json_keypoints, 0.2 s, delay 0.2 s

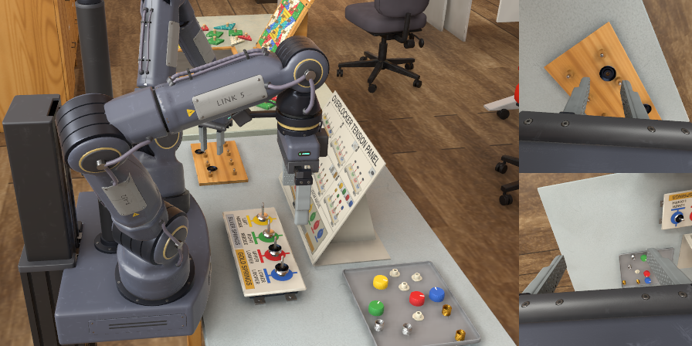R 300 -350 1269, 0 0 -100, 0 100 0, 110. L 213 465 945, 0 -1 -100, -83 55 0, 41. Base. Camera 118 -1280 1839, 12 87 -49, 99 -12 1
{"right": {"points": [299.9, -350.2, 1389.4, 299.9, -415.2, 1269.4, 299.8, -285.2, 1269.4]}, "left": {"points": [213.5, 465.4, 1065.3, 187.8, 481.5, 945.2, 238.9, 447.8, 945.4]}, "base": [0.0, 0.0, 0.000]}

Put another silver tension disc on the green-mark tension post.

{"right": {"points": [300.2, -349.9, 1389.5, 300.1, -414.8, 1269.4, 300.0, -284.8, 1269.5]}, "left": {"points": [189.7, 561.4, 1043.8, 161.3, 572.4, 923.7, 218.1, 549.8, 923.8]}}
